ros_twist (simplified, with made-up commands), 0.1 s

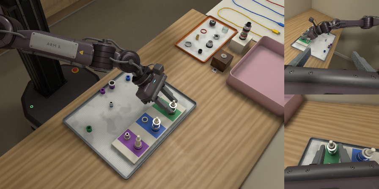R 765 -69 63, 76 15 -64, 20 -98 0, 34. L 536 186 316, 7 -89 -45, -96 -18 21, 110. Camera 952 -529 790, -32 49 -81, 81 59 4

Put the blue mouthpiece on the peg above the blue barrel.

right_twist: {linear: {x: -0.128, y: -0.009, z: 0.149}, angular: {x: 0.00, y: 0.01, z: 0.09}}
right_gripper: {position: 0.034}
left_twist: {linear: {x: 0.000, y: 0.000, z: 0.000}, angular: {x: 0.00, y: 0.00, z: 0.00}}
left_gripper: {position: 0.110}
